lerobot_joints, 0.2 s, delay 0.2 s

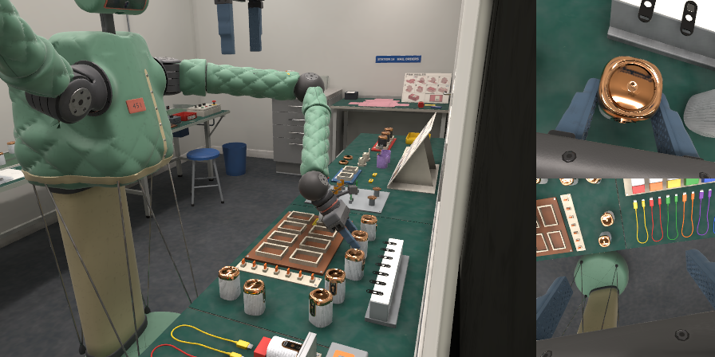R joints -19 131 31 105 129 -85 32, 676 -401 615, 0 0 -100, 0 -100 0, 110. L joints 85 25 -116 100 -145 63 -80, 836 7 52, 63 0 -78, 0 -100 0, 48. Torso joints 738. Camera 958 -1064 624, -33 89 -33, 94 34 -3
{"right_j1.pos": -18.9, "right_j2.pos": 131.5, "right_j3.pos": 30.7, "right_j4.pos": 105.2, "right_j5.pos": 128.7, "right_j6.pos": -84.8, "right_j7.pos": 31.6, "right_grip.pos": 100, "left_j1.pos": 85.1, "left_j2.pos": 24.7, "left_j3.pos": -115.7, "left_j4.pos": 100.0, "left_j5.pos": -144.9, "left_j6.pos": 62.8, "left_j7.pos": -80.2, "left_grip.pos": 44, "t1.pos": 737.7}

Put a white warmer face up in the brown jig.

{"right_j1.pos": -18.9, "right_j2.pos": 131.5, "right_j3.pos": 30.7, "right_j4.pos": 105.2, "right_j5.pos": 128.7, "right_j6.pos": -84.8, "right_j7.pos": 31.6, "right_grip.pos": 100, "left_j1.pos": 89.1, "left_j2.pos": 26.3, "left_j3.pos": -114.1, "left_j4.pos": 100.9, "left_j5.pos": -125.2, "left_j6.pos": 62.1, "left_j7.pos": -91.5, "left_grip.pos": 32, "t1.pos": 737.7}
